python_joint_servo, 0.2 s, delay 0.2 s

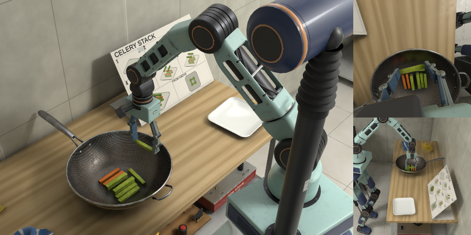R joints -28 39 -10 100 10 41 83, 509 174 124, 0 0 -100, -95 -32 0, 80. Torso joints 413. Base. Camera -525 738 1204, 64 -43 -64, -56 -83 0
arm.servo_j([-0.480, 0.689, -0.177, 1.745, 0.176, 0.720, 1.455])
arm.gripper.move(0.080)
torso.move(0.413)
base.move(0.000, 0.000, 0.000)

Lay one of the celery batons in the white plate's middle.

arm.servo_j([-0.264, 0.636, -0.118, 1.716, 0.097, 0.799, 1.035])
arm.gripper.move(0.077)
